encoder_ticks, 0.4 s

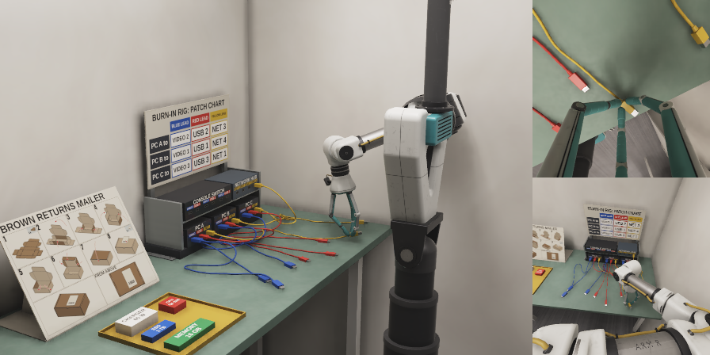R joints 63 81 -87 122 76 -81 -171, 372 -442 31, -16 -7 -99, -82 -55 17, 8, tips 0 -6 200, 13 9 200, -9 6 200. Torso joints 416. Base. Camera -510 1583 781, 50 -83 -25, -86 -51 0
2770,2967,1053,3432,2914,1123,105,8,0,-6,200,13,9,200,-9,6,200,416,0,0,2048

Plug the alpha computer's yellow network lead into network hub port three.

2890,2958,1057,3356,3024,1057,228,0,0,5,196,-9,-4,192,10,1,193,417,0,0,2048
